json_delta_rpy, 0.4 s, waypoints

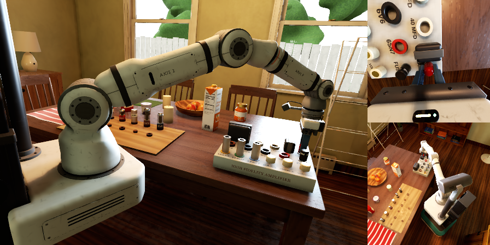R 723 -301 74, 0 0 -100, 91 41 0, 23. Base. Camera -117 -536 400, 65 69 -32, 74 -67 6

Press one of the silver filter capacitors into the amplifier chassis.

{"arm": {"position": {"x": -0.3, "y": 0.4, "z": -0.1}, "rotation": {"roll": -0.1, "pitch": 0.0, "yaw": -0.1}, "grip": 0.32}, "base": {"forward": 0.2, "left": 0.1, "turn_left": 0.0}}
